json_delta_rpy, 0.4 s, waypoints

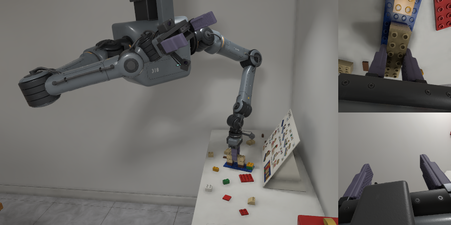R 583 -264 808, 97 -3 23, 6 -93 -36, 94. L 156 348 63, 0 0 -100, 37 -93 0, 31. Base. Camera 1076 -701 848, -78 53 -34, 59 80 -10

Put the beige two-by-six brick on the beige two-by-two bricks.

{"right": {"position": {"x": 0.0, "y": 0.1, "z": 0.1}}, "left": {"position": {"x": 0.1, "y": -0.2, "z": -8.3}, "grip": 0.01}, "base": {"forward": -0.1, "left": -0.3, "turn_left": 0.0}}
